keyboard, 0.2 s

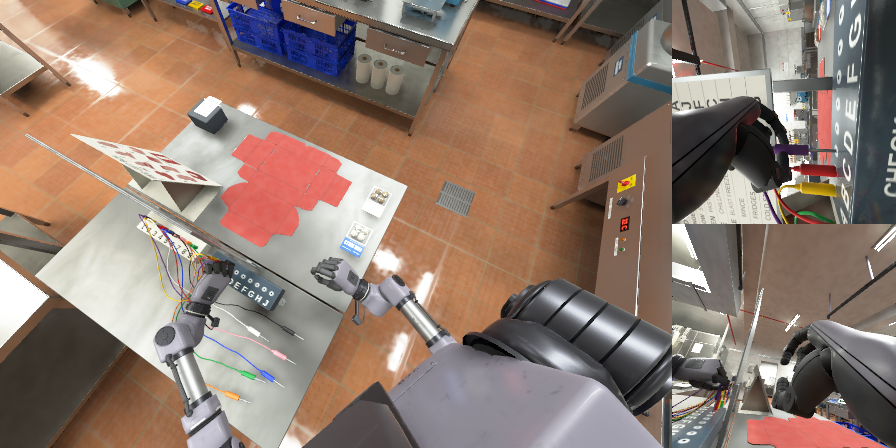R -69 686 107, -93 28 24, -16 -89 42, 8, tips 15 30 108, 22 63 109, 5 43 74, -11 40 66, -27 38 60. L -381 737 150, -30 41 86, -79 39 -46, 1, tips 13 -34 109, 22 -55 110, 5 -45 63, -12 -43 56, -28 -40 50. Base. Head -34 69. Camera 861, 0 93 36, 100 0 0

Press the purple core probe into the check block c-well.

L> f3 x1
